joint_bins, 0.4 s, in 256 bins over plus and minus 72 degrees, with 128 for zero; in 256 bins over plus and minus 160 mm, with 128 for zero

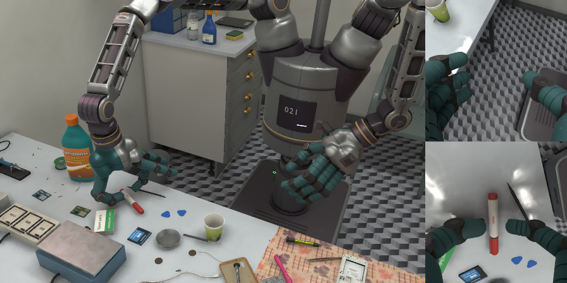R joints 26 65 19 64 -40 63 -149, 767 -376 25, -16 7 -98, -89 41 17, 31, tips 0 -31 208, 37 164 207, 0 28 210, -37 161 210. L joints 0 45 -27 132 -85 -45 88, 528 105 104, 26 -65 -71, -93 -37 -1, 96, tips 0 63 232, 37 -61 235, 0 -61 235, -37 -61 235. Torso joints 120. Camera 1512 293 873, -75 -37 -55, -45 89 1

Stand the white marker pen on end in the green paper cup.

128 129 128 128 128 128 127 39 128 128 128 128 128 128 128 128 128 128 128 128 128 128 128 128 128 128 128 122 128 128 128 128 128 128 128 128 128 128 128 128 128
